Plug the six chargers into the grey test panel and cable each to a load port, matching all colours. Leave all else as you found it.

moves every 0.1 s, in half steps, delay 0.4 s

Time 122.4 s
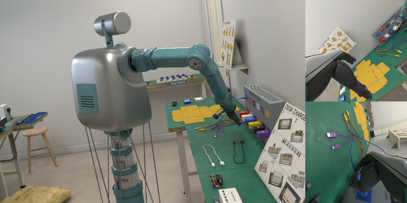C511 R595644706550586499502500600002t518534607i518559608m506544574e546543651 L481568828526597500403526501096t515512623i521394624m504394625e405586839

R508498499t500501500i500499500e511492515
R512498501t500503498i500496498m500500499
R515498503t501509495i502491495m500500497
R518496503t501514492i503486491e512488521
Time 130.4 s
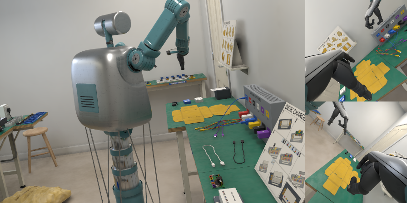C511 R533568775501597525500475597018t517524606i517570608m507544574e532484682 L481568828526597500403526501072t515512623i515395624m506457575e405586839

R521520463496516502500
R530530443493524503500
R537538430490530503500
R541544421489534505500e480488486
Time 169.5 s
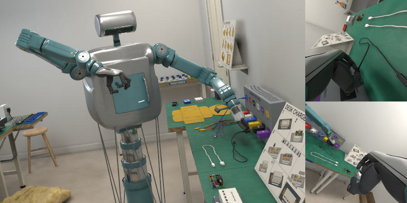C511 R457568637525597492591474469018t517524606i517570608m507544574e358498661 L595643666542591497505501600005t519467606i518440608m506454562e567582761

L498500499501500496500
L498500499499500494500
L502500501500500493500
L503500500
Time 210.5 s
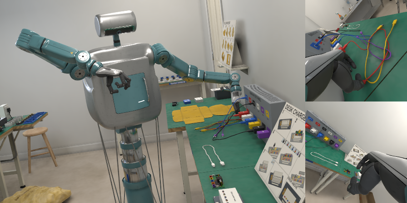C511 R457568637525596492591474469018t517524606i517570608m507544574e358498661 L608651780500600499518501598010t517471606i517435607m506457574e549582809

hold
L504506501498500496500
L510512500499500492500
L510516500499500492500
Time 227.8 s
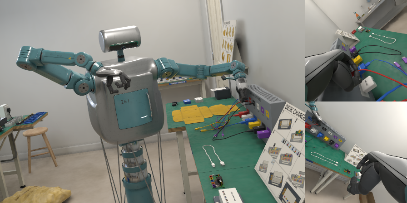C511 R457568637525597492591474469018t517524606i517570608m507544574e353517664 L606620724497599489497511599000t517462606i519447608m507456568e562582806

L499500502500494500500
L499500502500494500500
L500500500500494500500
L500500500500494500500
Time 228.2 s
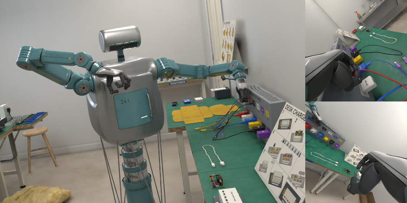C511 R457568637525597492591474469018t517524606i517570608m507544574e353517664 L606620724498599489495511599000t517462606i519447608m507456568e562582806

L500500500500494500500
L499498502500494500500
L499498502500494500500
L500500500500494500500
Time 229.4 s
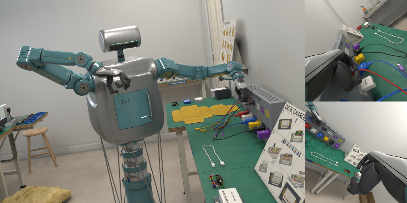C511 R457568637525597492591474469018t517524606i517570608m507544574e353517664 L605620725498599488484511598000t517462606i519447608m507456568e560583808

L507500500
L506500499
L507500500
L509500501
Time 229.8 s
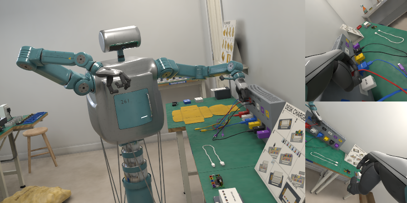C511 R457568637525597492591474469018t517524606i517570608m507544574e353517664 L606620725498599489484511598000t517462606i519447608m507456568e560583808

L510498500500500493500
L513496499499500484500m500500501
L516494502498498482500
L518494503500498483500
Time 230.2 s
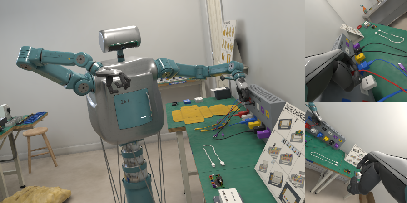C511 R457568637525596492591474468018t517524606i517570608m507544574e353517664 L607621725497599489484510598000t518462606i519447608m507456568e561582807

L519496504
L524498504499500494500
L527498504m500500501
L529496504
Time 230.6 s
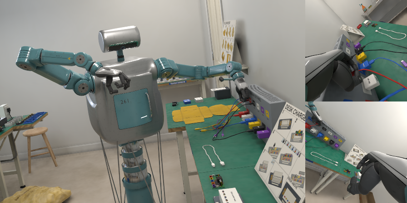C511 R456568637525596492591474468018t517524606i517570608m507544574e353517664 L608620724507599489485512598000t519462606i519447608m507456569e560583808

hold
hold
L520496502498496499500
L513498502
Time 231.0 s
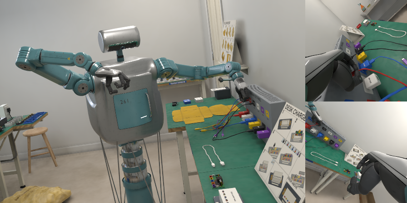C511 R456568637525596492591474468018t517524606i517570608m507544574e353517664 L608620724509599489487512598000t519462606i520447608m507456569e559584808

L512498501
hold
hold
L509498501
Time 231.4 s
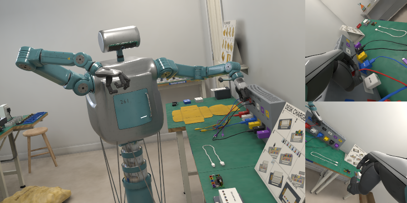C511 R456568637525596492591474469018t517524606i517570608m507544574e353517664 L608620724510599489486512598000t519462606i520447608m507456570e559584809

L506498502e502492501
L502500501500500500500
L498500499
L496500499
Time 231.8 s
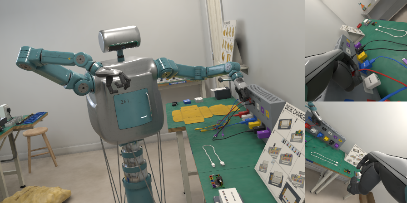C511 R457568637525596492591474469018t517524606i517570608m507544574e353517664 L608620724510599489486512598000t519462606i519447608m507456570e559584809

L493500500502500501500
Lt500496498
Lt501495498i501504497m500500498
Li501505497m500500497
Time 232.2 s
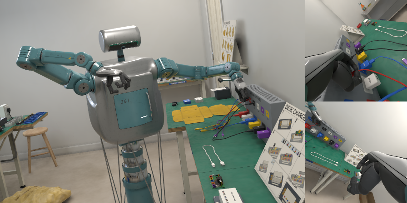C511 R457568637525596492591474469018t517524606i517570608m507544574e353517664 L608620724510599489486512598000t518462606i519447608m507456570e558583809

Lt501494497
Lt501494497i501506496m500500497
L500500500499500502500
L500500500499500504500m500500497
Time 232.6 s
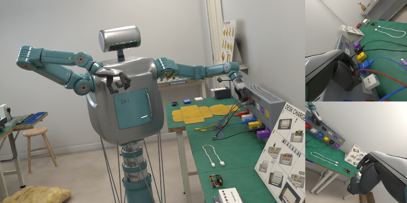C511 R457568637525597492591474469018t517524606i517570608m507544574e353517664 L607620724510599490486512598000t518461606i520447608m507456569e558583810

L500500500501500506500
L498500499501500506500
L497500500501500506500m500499498
L499500502500500507500
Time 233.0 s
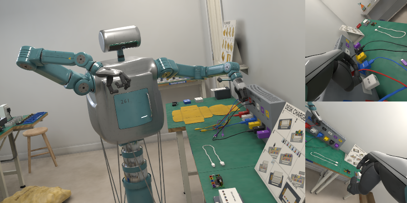C511 R457568637525597492591474469018t517524606i517570608m507544574e353517664 L607620724509599489486512598000t518461606i520447608m507456566e558583810

hold
L500500500499500504500
L498500499500500507500
L498500499500500507500
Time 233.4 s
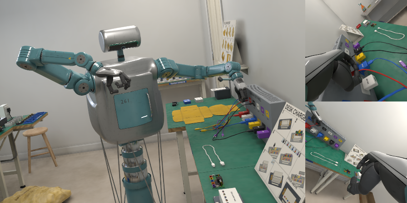C511 R457568637525597492591474469018t517524606i517570608m507544574e353517664 L606620724505599490485511598000t518461606i520447608m507456563e559583809

L500500500501500506500
L499500502501500506500
L499500502500500507500
hold
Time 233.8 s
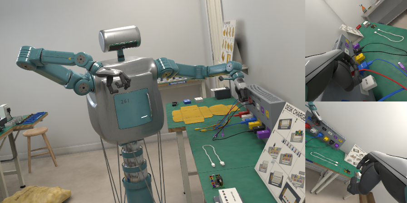C511 R457568637525597492591474469018t517524606i517570608m507544574e353517664 L606620724500599490485510598000t518461606i520447608m507455563e560582808

L503502500499500504500
L504502501499500504500
L503500500
hold
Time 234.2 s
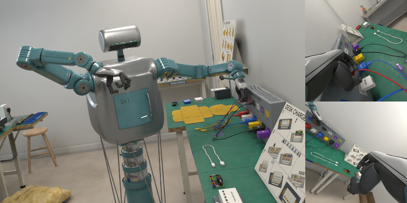C511 R457568637525597492591474469018t517524606i517570608m507544574e353517664 L606620725496599490484510598000t518461606i520447608m507455563e561582808

hold
L502500501
L503500500497500500500
L503498500
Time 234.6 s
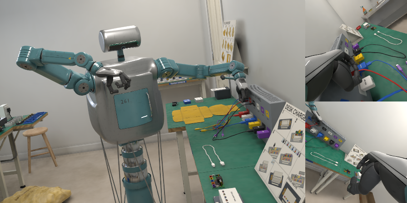C511 R457568637525597492591474469018t517524606i517570608m507544574e353517664 L606620725494599489484510598000t518461606i520447608m507455563e561582807

L502498501496500499500
L502500501496500499500
L502500501
L504500501497500500500
L506500499
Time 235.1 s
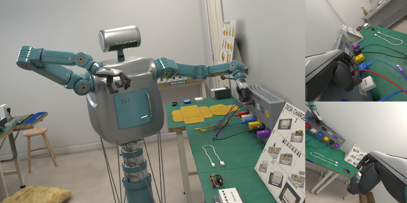C511 R457568637525597492591474469018t517524606i517570608m507544574e353517664 L606620724494599488484511598000t518461606i520447608m507455563e561582807

L507500500
L507498500t500493497i500507496
L507498500t500491496i500508495
L510500500t501490495i501510494
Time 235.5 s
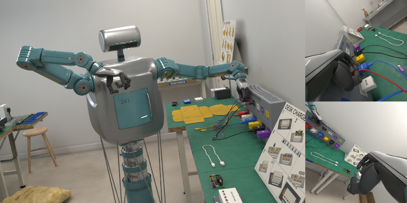C511 R457568637525597492591474469018t517524606i517570608m507544574e353517664 L607620725494599485484513598000t518461606i520447608m507455563e561583807

Lt501488494i502511493
Lt502487492i503513491
Lt502486491i503514490
hold
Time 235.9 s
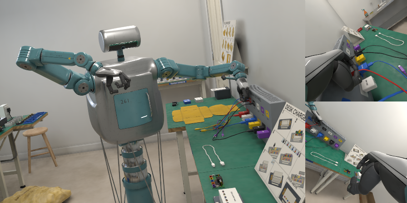C511 R457568637525596492591474468018t517524606i517570608m507544574e353517664 L607620724493599485485514598000t518461606i519446609m507455563e561583807

hold
L510498502501498491500
L513496502501498481500
L516494502499498477500
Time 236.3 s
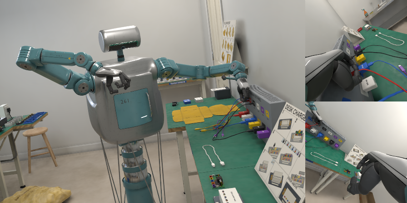C511 R457568637525596492591474469018t517524606i517570608m507544574e353517664 L608620724493599485485514598000t518461606i519447609m507455562e561583807

L518494503499500477500
L520496502499500484500
L519496504
L522496503
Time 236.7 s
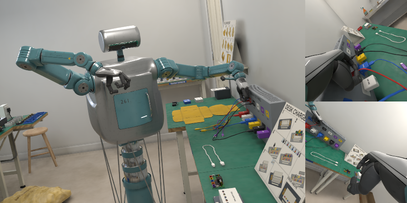C511 R456568637525596492591474468018t517524606i517570608m507544574e353517664 L608620724501599486486514598000t519460606i519447609m507455562e560583807

L525496503
hold
hold
L516496502
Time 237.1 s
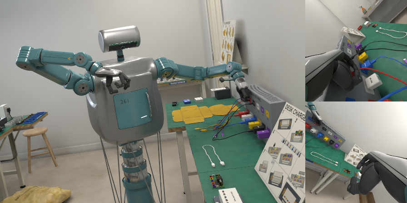C511 R456568637525596492591474468018t517524606i517570608m507544574e353517664 L609620725509599486488515598000t519461606i519447609m507455562e559585809

L510496500
hold
L509496501
hold
hold
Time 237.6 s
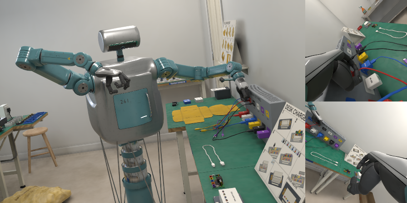C511 R456568637525596492591474468018t517524606i517570608m507544574e353517664 L609620725509599486488515598000t519461606i519447609m507455562e559585808

L513496502
L517496504
L521496505500498497500e506490499
L524496504
hold
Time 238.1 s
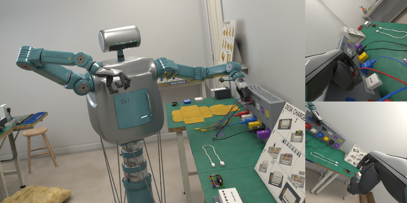C511 R457568637525596492591474469018t517524606i517570608m507544574e353517664 L609620725509599486487516598000t519461606i519447609m507455562e558585809

L522496503
L516496502
L509498501
L507498500
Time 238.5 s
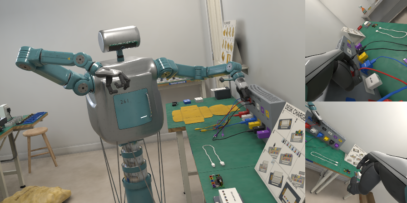C511 R456568637525596492591474468018t517524606i517570608m507544574e353517664 L609620725509599486488515598000t519461606i519447609m507455562e559584809

hold
hold
Lt501486492
Lt500492495i502508493m500501503
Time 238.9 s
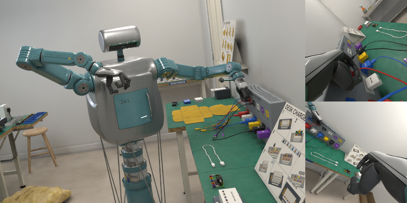C511 R457568637525596492591474469018t517524606i517570608m507544574e353517664 L609620725510598486487516598000t519461606i519447609m507455562e558584809

Lt499502499i500496497m500501506
Lt499511502i499488499m499501510
Lt498513503i497487500m499500509
Lt498513503i497487501
Lt499505499i498494500
Lt500501499i499499500
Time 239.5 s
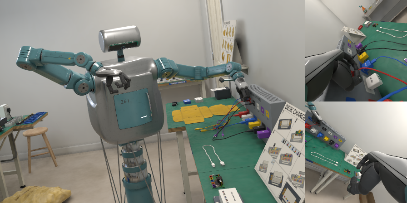C511 R457568637525596492591474469018t517524606i517570608m507544574e353517664 L610620725510598486487516598000t519461605i521446608m507456565e558584809

L497496500t500499499i500502500
L482482502
L460466501
L431458500
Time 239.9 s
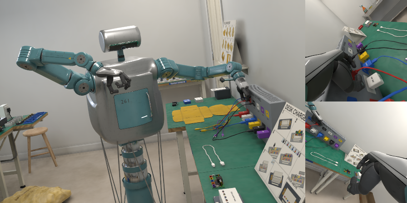C511 R457568637525597492591474469018t517524606i517570608m507544574e353517664 L610620725510598485487516598016t517474608i517431607m506456574e559584809

L410460500t500499500
L398468499
L400476500e463506528
L418484501
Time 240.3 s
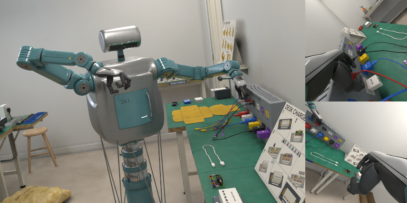C511 R457568637525597492591474469018t517524606i517570608m507544574e353517664 L606616725510598485487516598014t517473607i517433608m506456574e557584810

L443490501
L471494499
hold
hold
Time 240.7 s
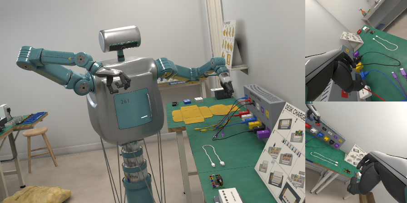C511 R457568637525597492591474469018t517524606i517570608m507544574e353517664 L586609725511598485487516598013t517473607i517433608m506456574e549587816

L500500500
R497500498500502500500t500502500i500497500 L498502496498500499500
R476500488504508498500t501504500i501495500 L496502475489502495500
R453502477506518495500 L491504450479504488500
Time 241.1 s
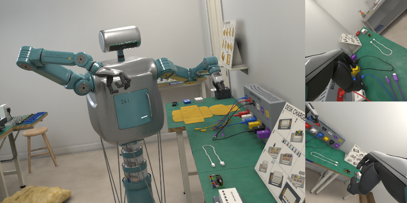C511 R457568637525597492591474469018t517524606i517570608m507544574e353517664 L578607725511598485487516598013t517472607i517433608m506456574e547587818

R423504463512530489500t501504500i501496500 L487506425468504480500
R408506460519536484500i500498500 L483508412460506477500
R425512474520528482500 L483506420465506480500
R452516488520518482500t500499500i500498500 L487506435472504485500
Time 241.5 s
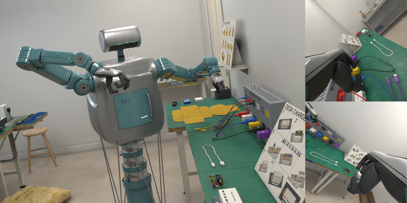C511 R455568636525596492590474466015t517525606i517567608m507544574e351518665 L578608723512598482487519597013t517472607i517433608m506456574e546588818

R467516494520514482500t500503499i501495498m500500498 L492506445476504486500
R481518499520510482500t499500500i500499500m499500500 L490506444474504484500
R519522518523494477500t500504499i500497499m500500499 L481502426470506484500
R558522536523480475500t500500501i499503501m500500502e508438499 L473498413468510483500
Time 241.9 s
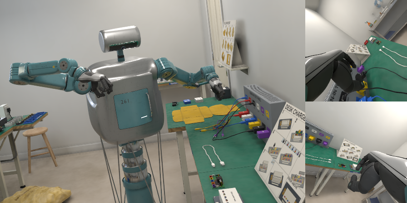C511 R439569629534594497578470445010t518529606i518564608m507544574e336537670 L575609706524588459495543590013t517472607i517433608m506456574e547595814

R576512541512474486500m500500501e532372486 L465482424481512489500
R583502539500472497500e558378463 L457468443495512497500
R583494534489470505500e572400453 L449452454508514503500
R576490527476470517500 L438438463518518510500
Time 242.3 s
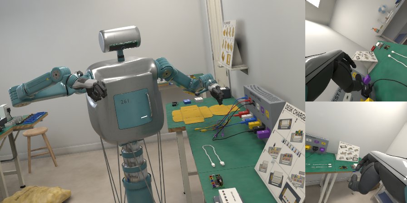C511 R437573631548587510571468437007t517531606i518561607m506544573e333559668 L573609692532576443504559580013t517472607i517433608m506456574e546604807

R563486515467474523500 L432430472525520513500
R537484496467486523500 L438436481525518513500e594412436
R512482479470496518500 L444444482524516512500e580406442
R498482474474502516500 L448446483521514512500e557428433
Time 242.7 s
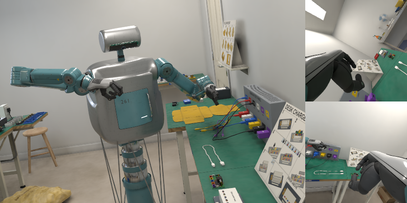C511 R453574639548585521580467451008t518531606i518563608m506544574e342535663 L564603678529570435513564576013t517472607i517433608m506456574e552610794

R494484477480504511500 L452446481521514512500e534468409
R495486479484504508500 L452446481521514512500e517496385
R494490484488502506500 L446442479522516511500e508496366
R497496490 L437434475525518513500e504474356
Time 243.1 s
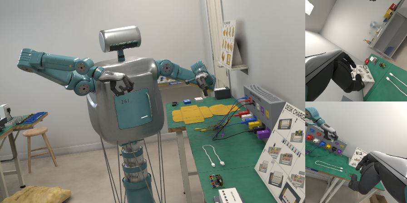C511 R461571638532595505590472468008t518531606i518564608m506544574e356519661 L551590673515583446518551584013t517472607i517433608m506456574e571594780

L435432474525518513500
L446442479522514511500
R499500502 L465460487514510508500
L482480495
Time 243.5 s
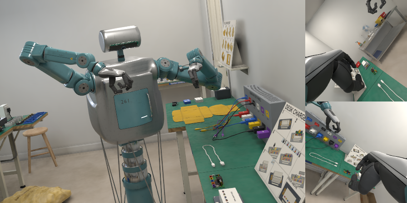C511 R460568633525597493592474469008t518531606i518564608m506544574e358513664 L540579670503591459523539589013t517472607i517433608m506456574e576590758

hold
hold
R494514501491492496500 L502500501500500500500
R486528500480484493500
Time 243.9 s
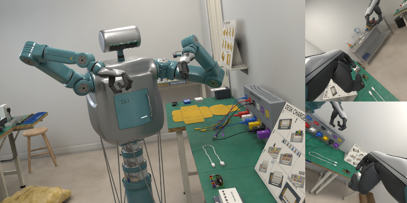C511 R460568633524597492592474469008t518531606i518564608m506544574e358512664 L528568666492597475530526592013t517472607i517433608m506456574e574581735

R464534485466484489500
R446534472459488486500e456512535
R441524469466500486500e499448563
R440510463476512488500e537414573 L500500500
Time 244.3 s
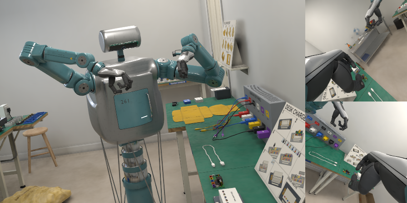C511 R460568633525597492592474470008t518531606i518564608m506544574e357513664 L527567666491597475531526592013t517472607i517433608m506456574e574581734

R441502459481520492500e542430559
R434504451488528489500e525462537
R422508440499540484500
R439510447514540480500
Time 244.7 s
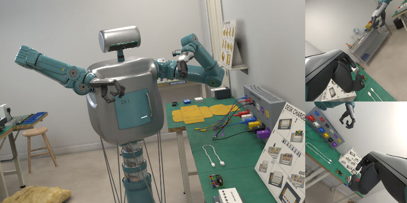C511 R450575627536588470590459487008t518531606i518564608m506544574e352513671 L527567666491597476531526592013t517472607i517433608m506456574e574581734

R494510471534528480500
R549502503543508484500
R589486533539486496500
R599470557529474511500
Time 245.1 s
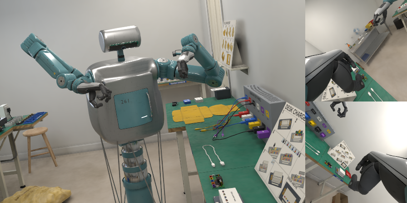C511 R436576617536582455582450473008t518531606i518564608m506544574e357503680 L527567666491597476531526592013t517472607i517433608m506456574e574581734

R589460568518470523500
R572460565510472527500
R548468553504478525500
R530478538502484518500
